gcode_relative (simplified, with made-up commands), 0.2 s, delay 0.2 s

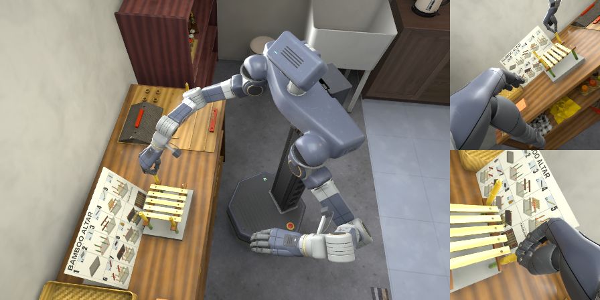R 595 -82 231, 0 0 -100, 97 26 0, 0, tips 15 42 124, 23 50 125, 6 51 124, -10 42 59, -22 40 54. L 312 410 394, 19 -15 -97, -77 60 -24, 96, tips 15 12 123, 21 -106 124, 4 -106 125, -13 -107 122, -28 -104 102. Base. Camera 550 594 1374, -20 -49 -85, -92 38 0

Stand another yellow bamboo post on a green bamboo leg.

T1 G91 G1 X-3.7 Y-5.8 Z27.2 A0.0 B0.1 C-1.0 S0.0
T1 M100 (thumb) -0.6 -1.6 0.7
T2 G91 G1 X-0.8 Y0.1 Z0.2
